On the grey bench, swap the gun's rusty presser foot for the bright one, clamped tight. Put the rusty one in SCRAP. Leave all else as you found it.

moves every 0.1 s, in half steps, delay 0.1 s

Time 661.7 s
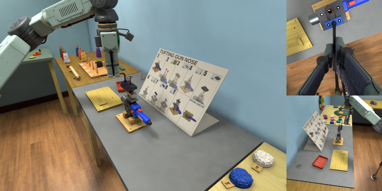C529 R471558393502600499531498405003e386526415

R525498471498396498500e529500493
R531500475498396498500e533500490
R534500482500398498500e536502488
R534500488500406500500e536500486
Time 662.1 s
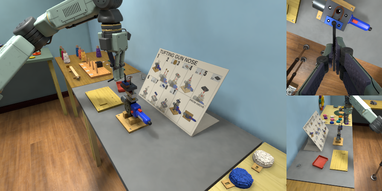C529 R476558387503600501589498454003e392526413

R531500495500420498500e533506492
R524500499502438498500e523502493
R516500500502456498500
R508500501
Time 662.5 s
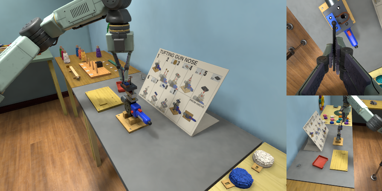C529 R482558385501600503600499507003e399527411

R502500500500496498500
hold
hold
R498494502500508500500
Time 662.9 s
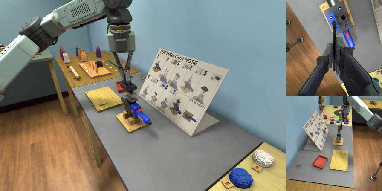C529 R482558385502600503599498512003e400526410

R496488502500514500500
R498478500500510498500
R498472504502504496500
R488470521508502485500
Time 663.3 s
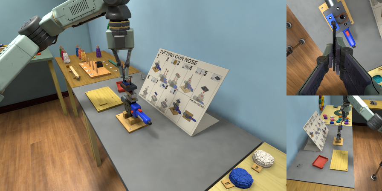C529 R482555386503600503600497506003e399525410

R475478543513502473500
R460504568516502468500e406534550
R455530579518502468500e403566559
R454548583519502474500e404568550
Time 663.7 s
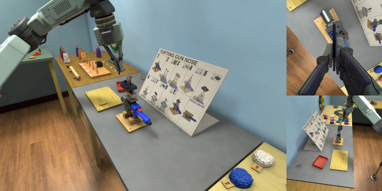C529 R475553396522597513597477503003e386527415

R455554579520502484500e412554534
R455558575515502496500e427544522
R455564573510502503500e440542515
R458568572508500505500e443538510
